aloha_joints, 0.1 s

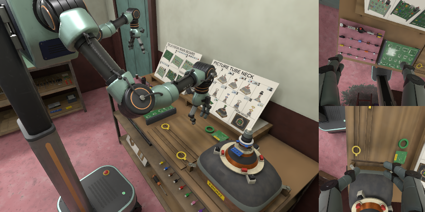R joints 7 39 88 39 -95 1, 450 -469 224, 0 0 -100, 100 -5 0, 53, tips 0 -36 145, 12 34 147, -12 34 146. L joints 53 0 55 0 -108 90, 657 237 360, 0 0 -100, 0 -100 0, 126, tips 0 75 145, 12 -74 147, -12 -74 147. Torso joints 849. Base. Camera -138 -849 760, 56 61 -56, 72 -69 -4
[0.924, -0.001, 0.957, -0.002, -1.880, 1.571, 1.00, 0.000, 0.075, 0.145, 0.012, -0.074, 0.147, -0.012, -0.074, 0.147, 0.122, 0.685, 1.527, 0.683, -1.652, 0.023, 0.42, 0.000, -0.036, 0.145, 0.012, 0.034, 0.147, -0.012, 0.034, 0.146, 0.849, 0.000, 0.000, 0.000]

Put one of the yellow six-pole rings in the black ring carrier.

[0.923, -0.001, 0.958, -0.002, -1.880, 1.571, 1.00, 0.000, 0.075, 0.145, 0.012, -0.074, 0.147, -0.012, -0.074, 0.147, 0.117, 0.534, 1.551, 0.535, -1.666, -0.008, 0.42, 0.000, -0.036, 0.145, 0.012, 0.034, 0.147, -0.012, 0.034, 0.146, 0.849, 0.000, 0.000, 0.000]
